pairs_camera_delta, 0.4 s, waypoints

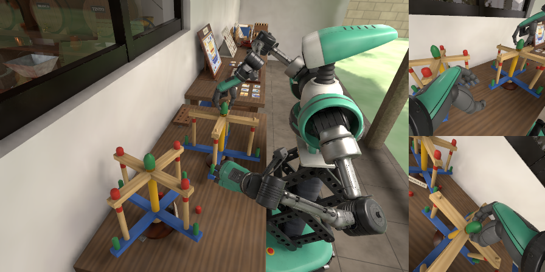R 85 -126 1023, -3 83 56, -100 -1 -3, 26, tips 15 26 125, 24 67 125, 6 67 125, -10 42 56, -22 41 51. L 96 123 758, 13 29 95, 85 46 -26, 46, tips 15 -16 124, 21 -78 125, 4 -77 125, -13 -78 121, -28 -80 109. Base. Camera 774, 2 -83 -56

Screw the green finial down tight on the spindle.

R: position x=-2 y=+0 z=-1 rotation rx=+0.2 ry=+0.0 rz=-0.1 grip=-1 thumb thumb_x=+0 thumb_y=-1 thumb_z=+0 index index_x=+0 index_y=+1 index_z=+0 middle middle_x=+0 middle_y=+1 middle_z=+0 ring ring_x=+0 ring_y=-1 ring_z=+0 little little_x=+0 little_y=+0 little_z=+0 | L: position x=+0 y=+1 z=+0 grip=-1 thumb thumb_x=+0 thumb_y=+0 thumb_z=+0 middle middle_x=+0 middle_y=+0 middle_z=+0 ring ring_x=+0 ring_y=+0 ring_z=+0 little little_x=+0 little_y=+0 little_z=+0 | base forward=+0 left=+0 turn_left=+0.0
